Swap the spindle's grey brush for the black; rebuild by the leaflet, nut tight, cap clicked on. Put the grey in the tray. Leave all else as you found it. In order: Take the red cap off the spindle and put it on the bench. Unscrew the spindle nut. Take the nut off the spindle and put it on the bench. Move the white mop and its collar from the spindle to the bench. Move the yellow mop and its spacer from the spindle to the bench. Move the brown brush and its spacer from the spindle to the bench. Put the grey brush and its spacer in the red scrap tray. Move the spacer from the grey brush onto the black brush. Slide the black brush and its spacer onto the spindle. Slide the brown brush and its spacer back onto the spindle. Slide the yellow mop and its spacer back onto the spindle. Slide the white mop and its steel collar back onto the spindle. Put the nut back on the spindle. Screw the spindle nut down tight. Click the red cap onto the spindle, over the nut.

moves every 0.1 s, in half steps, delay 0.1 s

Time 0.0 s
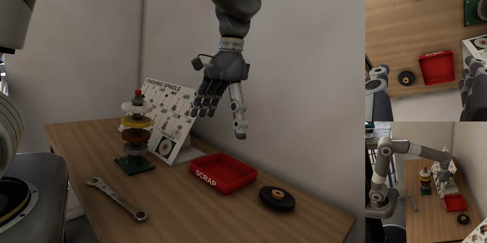C516 R530534387500600500459500591152t500408676i530590678m500590678r470590678e460434325

hold
Ri500503499r500503499
Ri500513494r500513494
Ri500520490r500520490
Ri500527483r500527483
Ri500521485r500521485
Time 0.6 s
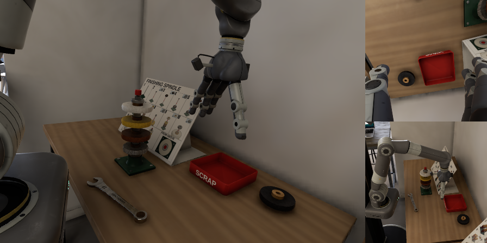C516 R530534387500600500459500591152t500408676i530606671m500590678r470606671e460434325

Ri500513489r500513489
Ri500507494r500507494
hold
Rt500501500m500499500
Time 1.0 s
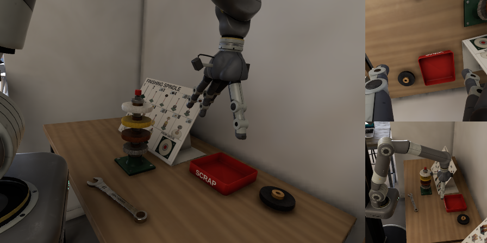C516 R530534387500600500459500591152t500407676i530624657m500590678r470624657e460434325

R496486501t500509500m500491500
R491466505500502500500t500512500m500488500
R470446516502506499500t500511499m500489499
R443432530503510501500t500509499m500490499
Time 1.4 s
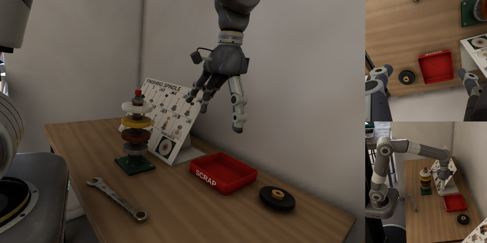C516 R529529388500600500461500592139t500417676i530625657m500579679r470625657e458434324

R420432543503512501500t500507500m500489500
R406440550503516501500t500507500m500488500
R399450555503516503500t500507500m500488500
R395458556503516503500t500507500m500488500
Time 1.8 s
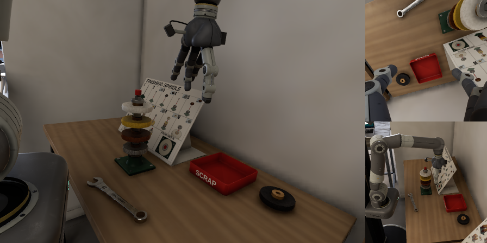C516 R510515398500600503471497596116t500426676i530625657m500565678r470625657e449432321

R393466557503518503500t500508500m500488500
R391472558503518503500t500508499m500488500
R393480557503514503500t500509500m500488497
R399492555503512501500t500509500m500488491
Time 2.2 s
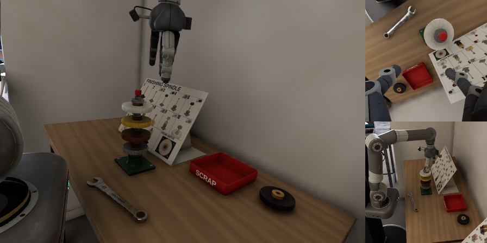C516 R486507411500600505484495599093t500435676i530625657m500551678r470625657e442431320

R420506543503508501500t500510500m500487485
R448518528503504501500t500510500m500488486
R475518514t500510500m500489491
Rt500511494m500491496
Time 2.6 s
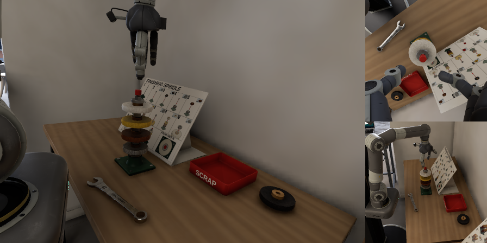C516 R470509420500600506490494599065t500445676i530625657m500533662r470625657e441431321

R500500500501500502500t500512489m500497499
Rt500512485m500497500
Rt500513487
Rt500510492
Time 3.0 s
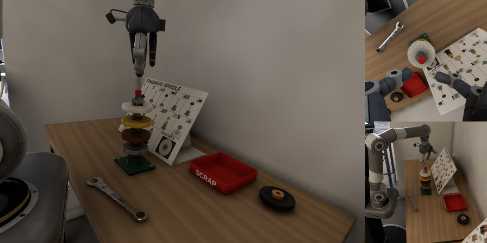C516 R470510420499600506490494599043t500461664i530625657m500527660r470625657e441431321

Rt500507496
Rt500502501m500499500
Rt500497503i500497503m500493497r500497503
R499504498t500502500i500500501m500499500r500500501
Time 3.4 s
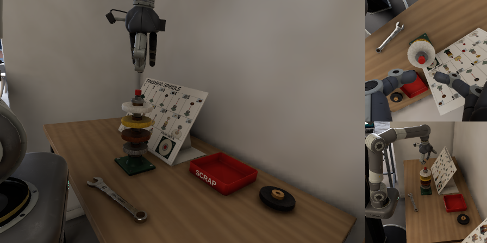C516 R470510420499600507490493599034t500469658i530625657m500526660r470625657e441431321

R498520494m500502501
R495540491
R495552493
R498556494t500501500i500501499r500501499
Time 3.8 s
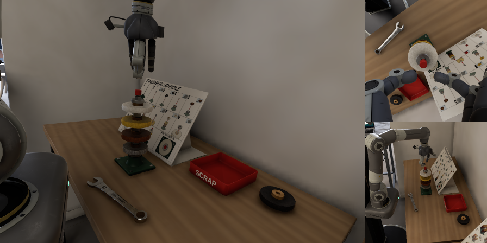C516 R469516419499600506490494599032t500471658i530624658m500526660r470624658e441431321

R499552498
R500540500
R500520500502500499500
R499506498i500502498r500502498
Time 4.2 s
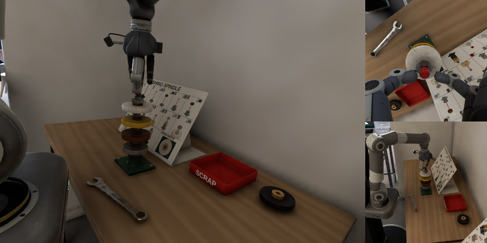C516 R469526418499600506490494599032t500471658i530623658m500526660r470623658e442431322

hold
hold
Rt500504500i500502498m500495500r500502498
Rt500505500
Rm500495500
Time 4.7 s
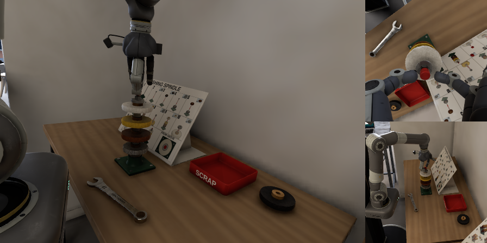C516 R469527418499600507490493599030t500472658i530623659m500525660r470623659e442431322

Rt500504500m500495500
Rm500495500
Rt500503500m500495500
Rt500498500m500495500
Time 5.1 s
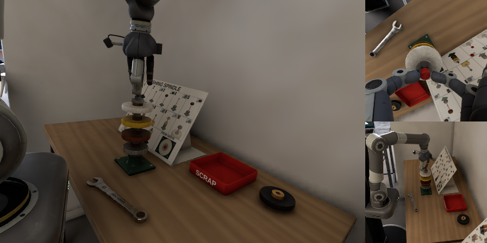C516 R469527418499600507490493599019t500477658i530622659m500519660r470622659e442431322

Rt500501499i500502498m500497498r500502498
Rt500505497i500499500m500491495r500499500
Rt500510495i500496503m500485491r500496504
Rt500511494i500493505m500484490r500493505
R500494500t500510495i500494504m500485492r500493505
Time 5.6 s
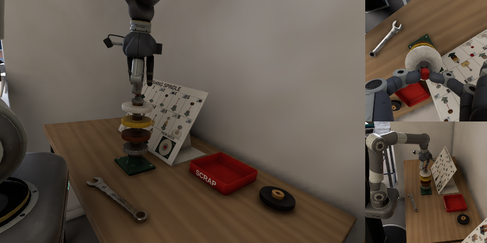C516 R469527418499600507490493599014t500478657i530617663m500515659r470618663e442431322

R500488500t500509496m500486493r500493505
R500484500t500510496i500501499m500485493r500492505
R500482500t500511495i500503498m500484491r500493505
R499486498t500512494m500483490r500494504
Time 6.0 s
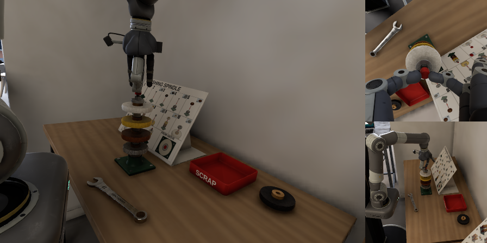C516 R469525418499600507490493599013t500479658i530606672m500515660r470610669e442431322

R500486500i500503498m500482489r500495503
R501478502m500481489r500498501
R496474508500498500500r500498501
R482486526500494500500i500502499r500498501
